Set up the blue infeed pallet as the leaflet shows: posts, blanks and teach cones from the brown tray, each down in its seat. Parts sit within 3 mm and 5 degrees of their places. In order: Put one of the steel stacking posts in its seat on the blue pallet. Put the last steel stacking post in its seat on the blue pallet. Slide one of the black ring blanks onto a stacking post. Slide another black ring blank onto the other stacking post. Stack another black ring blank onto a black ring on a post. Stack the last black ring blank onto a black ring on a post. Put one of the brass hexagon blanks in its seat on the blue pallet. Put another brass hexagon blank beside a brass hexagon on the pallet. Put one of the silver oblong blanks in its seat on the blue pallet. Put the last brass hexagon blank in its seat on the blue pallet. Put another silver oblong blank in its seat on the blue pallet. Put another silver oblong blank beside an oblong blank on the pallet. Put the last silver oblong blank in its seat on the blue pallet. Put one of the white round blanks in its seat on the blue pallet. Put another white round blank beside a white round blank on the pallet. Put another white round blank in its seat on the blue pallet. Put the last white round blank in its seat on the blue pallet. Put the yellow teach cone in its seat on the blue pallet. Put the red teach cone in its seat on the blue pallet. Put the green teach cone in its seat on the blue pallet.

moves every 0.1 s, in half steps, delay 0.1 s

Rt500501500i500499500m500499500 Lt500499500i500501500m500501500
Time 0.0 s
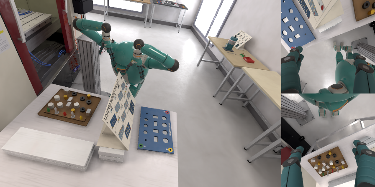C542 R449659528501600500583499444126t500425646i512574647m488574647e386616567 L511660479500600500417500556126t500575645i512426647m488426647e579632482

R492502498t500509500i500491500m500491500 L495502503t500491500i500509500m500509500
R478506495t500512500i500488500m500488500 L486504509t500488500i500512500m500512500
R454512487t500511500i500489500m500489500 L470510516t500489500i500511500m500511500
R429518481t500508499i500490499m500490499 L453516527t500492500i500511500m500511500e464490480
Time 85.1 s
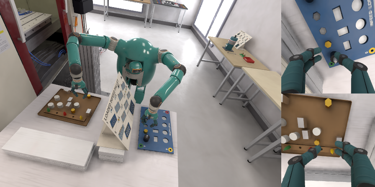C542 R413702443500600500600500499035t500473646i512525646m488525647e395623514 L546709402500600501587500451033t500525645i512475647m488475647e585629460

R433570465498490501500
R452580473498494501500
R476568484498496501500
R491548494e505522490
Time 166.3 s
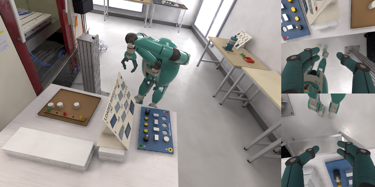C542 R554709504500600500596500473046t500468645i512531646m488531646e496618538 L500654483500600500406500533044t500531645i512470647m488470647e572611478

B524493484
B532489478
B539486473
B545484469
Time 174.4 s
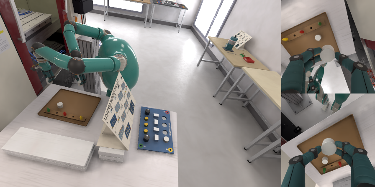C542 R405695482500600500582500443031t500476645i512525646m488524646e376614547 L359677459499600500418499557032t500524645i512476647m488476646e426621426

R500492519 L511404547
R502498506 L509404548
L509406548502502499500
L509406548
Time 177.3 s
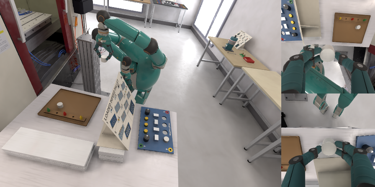C542 R497693478500600500600500492031t500476645i512525646m488524646e438612519 L462621460500600500401500513032t500524645i512476647m488476646e530591456

B486505519
B496503508
B503505509
L497502495 B506510520
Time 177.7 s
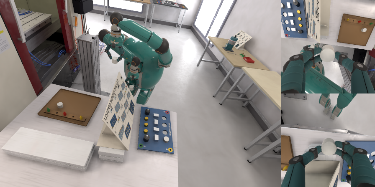C542 R509693480500600500600500498031t500476645i512525646m488524646e448612517 L475621460500600500400500506032t500524645i512476647m488476646e543591461

B508517534
B510524546
B512529555
B514533562
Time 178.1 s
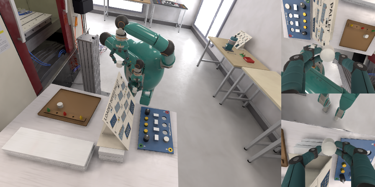C542 R522693470500600500600500510031t500476645i512525646m488524646e459612497 L490621446500600500400500495032t500524645i512476647m488476646e561591454

B515535567
B516536569
B516536570
B515535567
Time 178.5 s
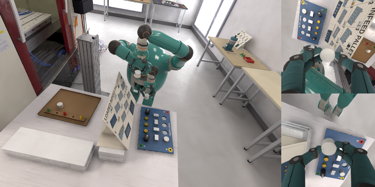C542 R545693457500600500596500527031t500476645i512525646m488524646e476612476 L518621428500600500403500478032t500524645i512476647m488476646e583591449

B513532562
B512528555
B511523546
B508518535
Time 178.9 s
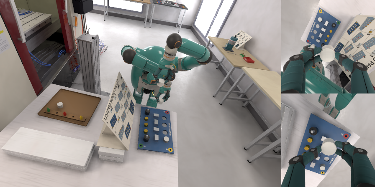C542 R572693449500600501589500545031t500476645i512525646m488524646e500612454 L552621415500600500409500460032t500524645i512476647m488476646e611591448

B505512523
B503505511
hold
hold
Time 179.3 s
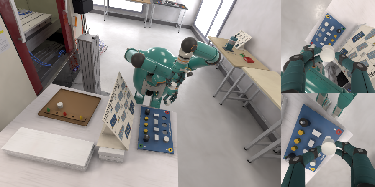C542 R584693447500600500586500551031t500476645i512525646m488524646e512612447 L566621411499600500412500453032t500524645i512476647m488476646e622591449

hold
hold
Li500513496
hold
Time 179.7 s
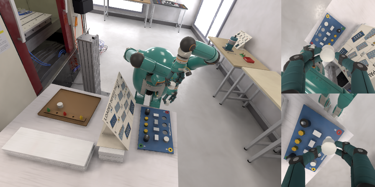C542 R582693447500600500586500551031t500476645i512525646m488524646e511612447 L564621412500600500412500453032t500524645i512476647m488476646e622591449

hold
R502510496500498500500 L502514499
R507526489500496500500 L508532497
R510550479500492500500 L516560495
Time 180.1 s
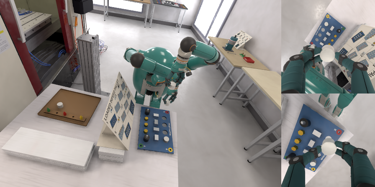C542 R583694447500600500586500552031t500476645i512525646m488524646e511613447 L565622412500600500412500453031t500524645i512476646m488476646e623591449

R514568474500490500500 L520582494
R513580475500490500500e526550488 L522594493500502500500
R510588479498492501500 L523598495t500483494i500514496m500514496
R507588489 L523600495
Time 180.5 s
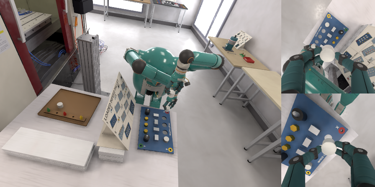C542 R585708442500600501582500557031t500476645i512525646m488524646e515622444 L568639410500600500411500454031t500524645i512476646m488476646e631597446

R502582496499498498500 L523600495e537536488
R501560497 L523600492501502502500e533536489
R499538498 L523600492e530540488
R500516500 L523598495e526540488
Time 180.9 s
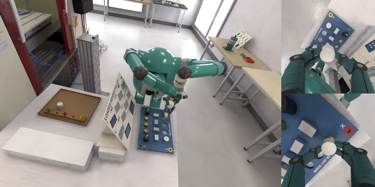C542 R586725440500600500581500559031t500476645i512525646m488524646e519633442 L573661409500600500411500454031t500524645i512476646m488476646e639606443

L523600495e521540489
L525602494
L523600492500502500500
L522602493
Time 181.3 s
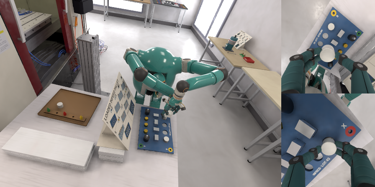C542 R586727440500600500581500559031t500476645i512525646m488524646e519634442 L578682408500600500411500455031t500524645i512476646m488476646e644615440

L520602494
L518600495
L514598496e502544489
L509598499e494544487
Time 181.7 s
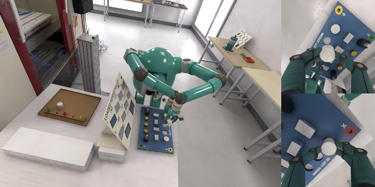C542 R586727440500600500581500559031t500476645i512525646m488524646e519634442 L583705406500600501410500456031t500524645i512476646m488476646e647626437

L504592500e493546488
L502570499e492538491
L502544499
L498520501
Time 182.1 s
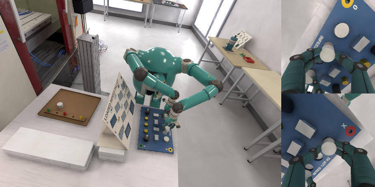C542 R586727440500600500581500559031t500476645i512525646m488524646e519634442 L585724406500600501410500456031t500524645i512476646m488476646e645635435

hold
L500500500
Ri500487497m500486495
hold
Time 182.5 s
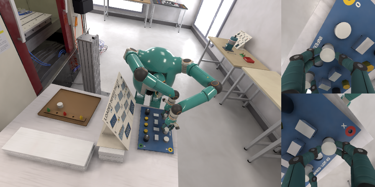C542 R586727440500600500581500559031t500476645i512525646m488524646e519634442 L584726406500600500410500456031t500524645i512476646m488476646e645637435

L500498500
hold
hold
R500502500 L499504498
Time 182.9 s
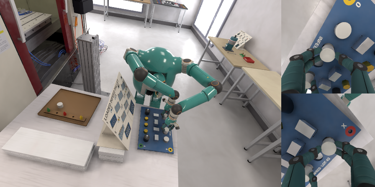C542 R586727440500600500581500559031t500476645i512524646m488524646e519634442 L584726406500600500410500456031t500524645i512476646m488476646e645637435

R500506500503500501500 L499508498501502497500
R500512500 L499512498
R500514500 L498514501
R498518501 L498518501
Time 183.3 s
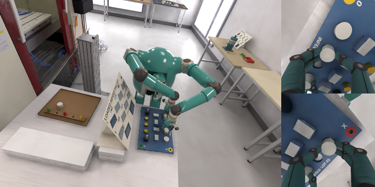C542 R586729440500600501581500559031t500476645i512524646m488524646e520636442 L584729405501600501410502456031t500524645i512476646m488476646e643638434

R498518501 L500518500
R500512500 L500512500
hold
hold
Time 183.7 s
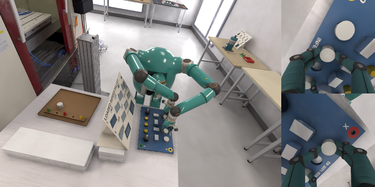C542 R586732440500600501581500559031t500476645i512524646m488524646e520638442 L584731406501600501410501456031t500524645i512476646m488476646e643639434

Rt500512496i500490497m500490497 Lt500487496i500511497m500510497
R500500500t500504499i500497499m500496499 Lt500496499i500504499m500503499
Rt500499500i500501500m500501500 L500500500t500501500i500499500m500499500
R500498500t500498500i500502500m500502500 L500498500t500502500i500498500m500498500
R500484500t500497500i500503500m500503500 L500486500t500503500i500497500m500497500
R500464500t500496500i500504500m500504500e497470502 L500466500t500504500i500496500m500496500
R500434500 L500434500t500504500i500496500m500496500
R497410502t500504500i500496500m500496500 L498412501498500501500
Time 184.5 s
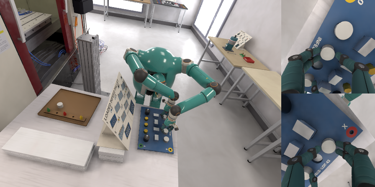C542 R586726441500600501581500559040t500471645i512529647m488528646e519632442 L584726406501600501410501456040t500529645i512472647m488472646e644635435

R489398509497500499500t500504500i500495500m500496500 L489400502m500499500
R477398517t500504500m500496500e465428512 L477400505e495444510
R464402525t500504500i500495500m500496500e457428515 L463402509e480446506
R455408531t500504500i500495500m500496500e449434516 L453406511e472452504
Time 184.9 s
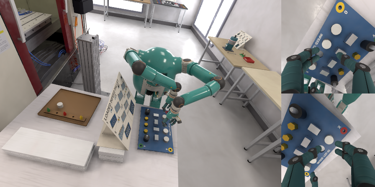C542 R584707442500600499581500559033t500474645i512525647m488525646e513621444 L582708406500600500410500456044t500531645i512470647m488470647e645627437

R451412535t500501500i500499500m500499500e444442519 L448410512e465458501
R450412537t500504499i500497499m500497499e443444522 L445412511e462458503
R448410538t500501500i500499500m500498500e442446527 L444410512e457458503
R448412538t500505499i500496499m500497500e441450530 L444410512e454460506
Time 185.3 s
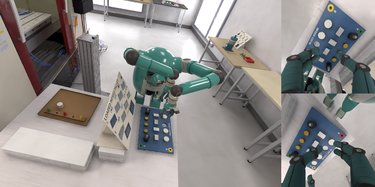C542 R572685451501600499581500559026t500478645i512521646m488521646e498605450 L569685409500600500410500456044t500531645i512470647m488470647e635615437

R450412537t500510497i500492498m500493498e443452534 L444410512e453460508
R450414537t500499500i500501500m500501500e444458535 L445412514e449462509
R450416534t500496501i500502501m500501501e447464536 L446416513e449466509
R455420531t500494502e451466538 L450420510e451466512
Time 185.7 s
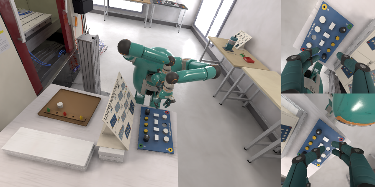C542 R562668458501600499581500559015t500484643i512516645m488517645e488597455 L559668411501600500410500456044t500531645i512470647m488470647e627608439

R466440524i500502501m500501501 L462440507
R477460517 L476460503
R491480508 L489482502
hold
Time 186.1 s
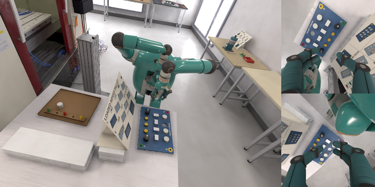C542 R555655463501600499581500559024t500479645i512520647m488520647e480592462 L550654413501600500410500456044t500531645i512470647m488470647e619603441

hold
hold
hold
B497497499
B491492498
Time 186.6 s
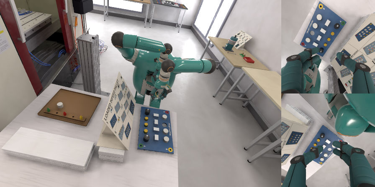C542 R554654464500600500581500559024t500479645i512520647m488520647e479591462 L550654413500600500410500456044t500531645i512470647m488470647e618602441

R497500502 B484487496
B477482495
B471477493
B467472492
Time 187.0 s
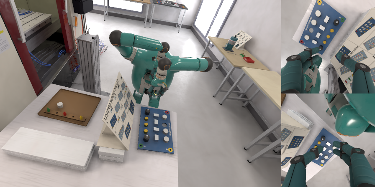C542 R548654472500600500581500558024t500479645i512520647m488520647e472591474 L543654421500600500410500457044t500531645i512470647m488470647e610602450

B463469491
B460467490
B458466490
B456464490
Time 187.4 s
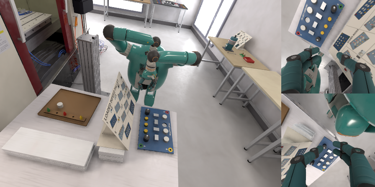C542 R534654489500600500583500556024t500479645i512520647m488520647e458591494 L528654440500600500408500460044t500531645i512470647m488470647e595602467

B456464489
B457465489
B459466490
B462469491
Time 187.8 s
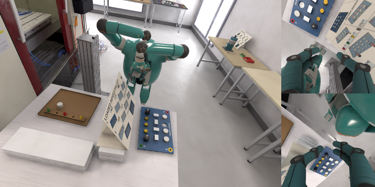C542 R521654508500600500585500553024t500479645i512520647m488520647e446591512 L513654459501600500407500463044t500531645i512470647m488470647e583602481

B466472492
B470476493
B475480494
B481485495
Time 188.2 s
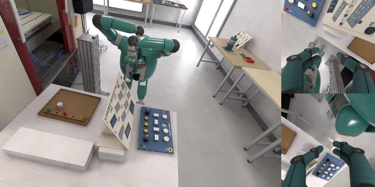C542 R510654526500600500586500551024t500479645i512520647m488520647e435591531 L501654476501600500406500465044t500531645i512470647m488470646e571602497

B488490497
B495495499
B503496498
B512493494
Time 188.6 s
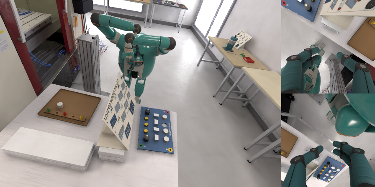C542 R505654533500600499586500550024t500479645i512520647m488520647e431591539 L496654483501600499406500466044t500531645i512470647m488470647e567602503

B522487489
B531481484
B539475480
B545471477
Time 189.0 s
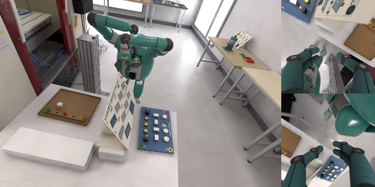C542 R498654526500600499588500548024t500479645i512520647m488520647e423591534 L487654476500600499405500469044t500531645i512470647m488470646e558602494

B551468474
B554466472
B556465471
B555465472
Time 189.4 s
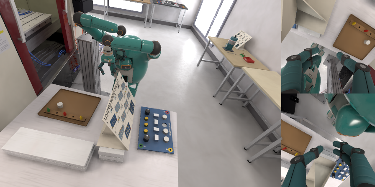C542 R475654509500600499591500541024t500479645i512520647m488520647e401591523 L460654461500600500403500476044t500531645i512470647m488470646e532602473

B554466473
B551468474
B545471476
B538476480
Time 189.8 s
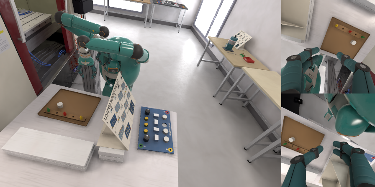C542 R448654492500600500594500533024t500479645i512520647m488520647e376591513 L429654445501600500401500484044t500531645i512470647m488470647e503602452

B530481484
B521487489
B512493494
hold
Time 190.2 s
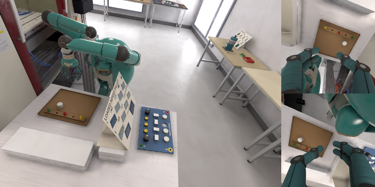C542 R431654484500600500596500528024t500479645i512520647m488520647e361591508 L411654438501600500401501489044t500531645i512470647m488470646e485602441

hold
hold
hold
hold
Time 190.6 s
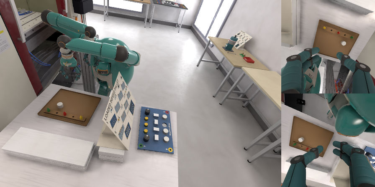C542 R432654484500600500596500528024t500479645i512520647m488520647e360591508 L410654438500600500401500489044t500531645i512470647m488470647e484602441

hold
hold
hold
L490514504
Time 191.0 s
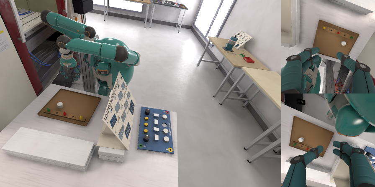C542 R431654483500600500596500528024t500479645i512520647m488520647e360591508 L410654438500600500401500489044t500531645i512470647m488470647e484602441

L477532505
L462556507
L448574512
L440588514
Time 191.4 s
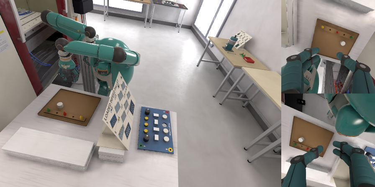C542 R431654483500600500596500528024t500479645i512520647m488520647e360591508 L405660439500600500401500490044t500531645i512470647m488470647e479605440

L437590516
L436588515
L438588513501500502500
L439588515
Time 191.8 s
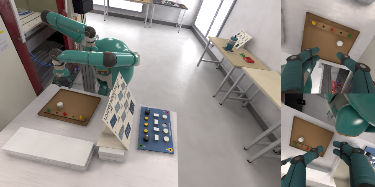C542 R431654483500600500596500528024t500479645i512520647m488520647e360591508 L392679442501600500401501489044t500531645i512470647m488470647e465616442

L439590515
L440590514
L444592512
L454596510
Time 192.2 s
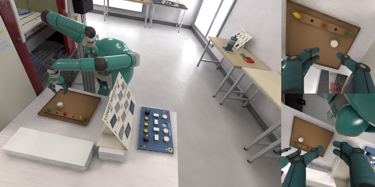C542 R431654483500600500596500528024t500479645i512520647m488520647e360591508 L377701445501600501401501490044t500531645i512470647m488470647e448634450

L469594508
L483572503
L494548502
L500522500
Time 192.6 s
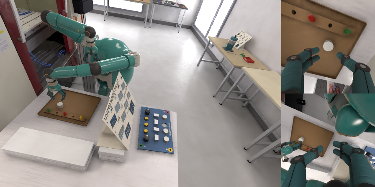C542 R431654483500600500596500528024t500479645i512520647m488520647e360591508 L371718446501600501401501490044t500531645i512470647m488470647e443644454

L500508500
hold
L500500500
hold
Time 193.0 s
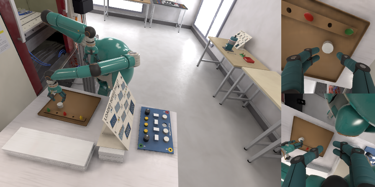C542 R431654484500600500596500528024t500479645i512520647m488520647e360591508 L371721447500600500401500490044t500531645i512470647m488470647e443646455

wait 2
L500510500
L502522499
L502540499
L500548500t500496500i500504500m500504500
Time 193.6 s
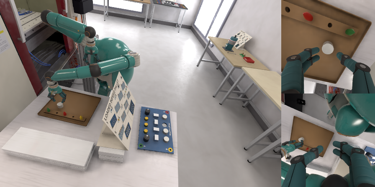C542 R431654484500600500596500528024t500479645i512520647m488520647e360591508 L371724446500600500401500490044t500531645i512470647m488470647e443649455

L500544500t500495500i500505500m500505500
L500530500499500503500i500505500m500505500
Lt500495500i500505500m500505500
L500504500t500495500i500505500m500505500
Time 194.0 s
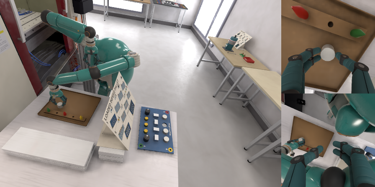C542 R431654483500600500596500528024t500479645i512520647m488520647e360591508 L371732446500600500401500490036t500527645i512474647m488474646e442653456

Lt500497499i500502499m500502499
Lt500491497i500507498m500506498
Lt500485494i500512496m500511496
Lt500483494i500513496m500513496
Li500514496
